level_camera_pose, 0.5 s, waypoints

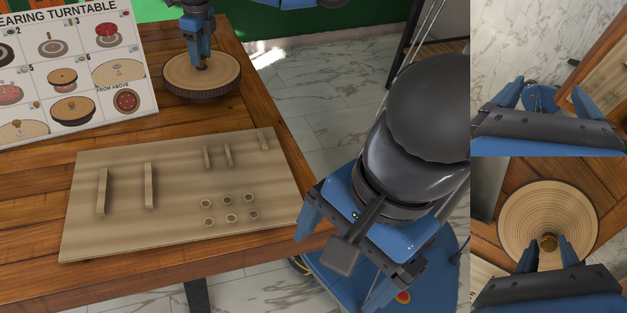R -98 488 879, 1 100 0, 45 -1 89, 41. L 114 373 203, -13 99 2, -62 -10 78, 94. Base. Camera 584, -1 70 71, 100 1 0
R475622470501600500545499589041 L529593301487599502438490578094 B500500500

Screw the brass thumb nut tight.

R475622470500600500539500592001
